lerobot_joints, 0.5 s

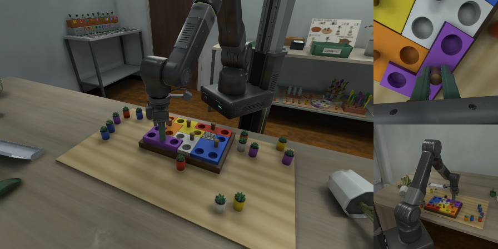R joints -30 47 86 0 47 -130, 534 202 68, 0 0 -100, 34 94 0, 16. Torso joints 416. Base. Camera 715 707 454, -40 -74 -54, -88 48 0
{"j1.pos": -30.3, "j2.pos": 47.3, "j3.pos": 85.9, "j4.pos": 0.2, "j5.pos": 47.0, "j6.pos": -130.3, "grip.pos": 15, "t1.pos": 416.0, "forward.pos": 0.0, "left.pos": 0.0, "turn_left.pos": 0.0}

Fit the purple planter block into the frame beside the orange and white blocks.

{"j1.pos": -30.2, "j2.pos": 48.1, "j3.pos": 85.8, "j4.pos": 0.2, "j5.pos": 46.3, "j6.pos": -130.8, "grip.pos": 32, "t1.pos": 416.0, "forward.pos": 0.0, "left.pos": 0.0, "turn_left.pos": 0.0}
